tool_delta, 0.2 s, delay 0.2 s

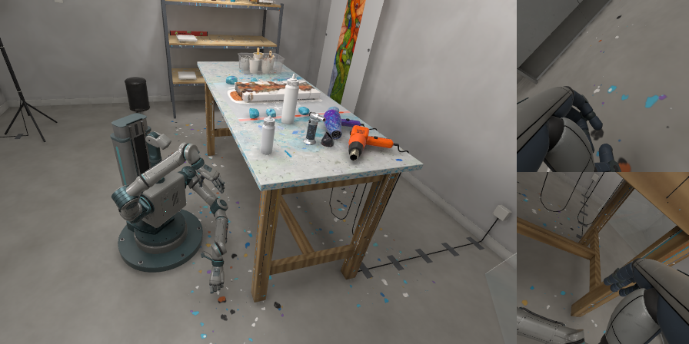R -169 877 1148, 0 100 0, 99 0 -15, 93, tips 15 -10 122, 21 103 119, 4 105 123, -13 105 119, -28 101 98. L -141 1401 934, -1 100 -1, -1 1 100, 7, tips 17 -30 104, 18 -66 105, 7 -36 87, -8 -32 78, -18 -32 70. Camera 1511, 4 56 83, 100 -7 0

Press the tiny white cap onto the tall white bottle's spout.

R500500500 L443572518500500501499t500500500i500500500m500500500r500500500l500500501
